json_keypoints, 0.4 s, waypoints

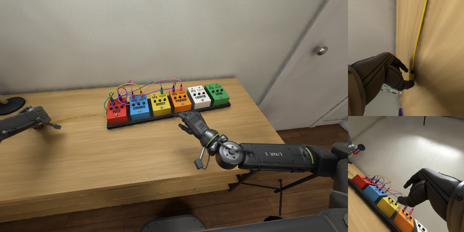R 444 -62 162, 68 46 -57, 47 32 83, 15, tips 13 20 104, 13 59 106, 5 37 62, -8 34 56, -18 33 50. L 614 615 18, -11 70 -71, -98 -18 -3, 15, tips 13 -20 105, 13 -59 105, 6 -37 62, -8 -34 55, -18 -33 50. Base. Head -6 49. Camera 132 -8 555, 65 -7 -76, -11 -99 0
{"right": {"points": [361.7, -117.4, 229.4, 435.5, -67.4, 147.1, 452.0, -56.3, 176.0], "thumb": [12.8, 20.0, 104.2], "index": [12.7, 58.7, 105.5], "middle": [5.4, 36.7, 62.1], "ring": [-8.0, 34.1, 55.7], "little": [-18.1, 32.8, 50.3]}, "left": {"points": [626.4, 531.8, 103.0, 596.4, 612.2, 17.3, 631.0, 618.5, 18.4], "thumb": [12.6, -20.1, 104.5], "index": [12.7, -58.8, 105.2], "middle": [5.7, -36.9, 62.4], "ring": [-8.5, -33.9, 55.3], "little": [-18.1, -32.9, 49.7]}, "base": [0.0, 0.0, 0.000], "head": [-0.112, 0.855]}

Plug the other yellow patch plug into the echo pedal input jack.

{"right": {"points": [361.2, -117.4, 229.4, 435.2, -67.2, 147.5, 451.3, -56.4, 175.9], "thumb": [12.7, 20.9, 104.5], "index": [12.4, 57.8, 105.5], "middle": [5.4, 36.3, 62.1], "ring": [-8.0, 34.1, 55.8], "little": [-18.0, 32.8, 50.4]}, "left": {"points": [627.6, 532.0, 93.0, 596.5, 611.9, 7.3, 630.9, 618.8, 8.4], "thumb": [13.2, -21.2, 104.6], "index": [12.3, -59.4, 105.4], "middle": [5.7, -37.0, 62.6], "ring": [-8.5, -34.2, 55.2], "little": [-17.9, -32.9, 49.8]}, "base": [-0.3, 0.1, 0.000], "head": [-0.114, 0.854]}
